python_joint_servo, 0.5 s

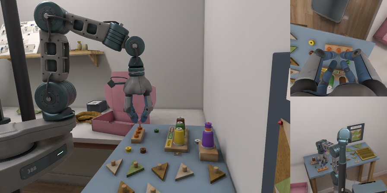R joints -59 35 -2 120 -1 62 -43, 418 265 82, 0 1 -100, 39 92 1, 22, tips 0 -20 158, 20 0 157, 0 21 157, -20 0 157. Torso joints 522. Base. Camera 715 -367 301, -38 90 -20, 92 38 -5
arm.servo_j([-1.023, 0.606, -0.036, 2.096, -0.011, 1.075, -0.747])
arm.gripper.move(0.022)
arm.move_thumb(0.000, -0.020, 0.158)
arm.move_index(0.020, 0.000, 0.157)
arm.move_middle(0.000, 0.021, 0.157)
arm.move_ring(-0.020, 0.000, 0.157)
torso.move(0.522)
base.move(0.000, 0.000, 0.000)

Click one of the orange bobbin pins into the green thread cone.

arm.servo_j([-1.029, 0.604, -0.005, 2.162, 0.002, 0.985, -0.751])
arm.gripper.move(0.014)
arm.move_thumb(0.000, -0.017, 0.157)
arm.move_index(0.016, 0.000, 0.157)
arm.move_middle(0.000, 0.016, 0.158)
arm.move_ring(-0.016, 0.000, 0.158)
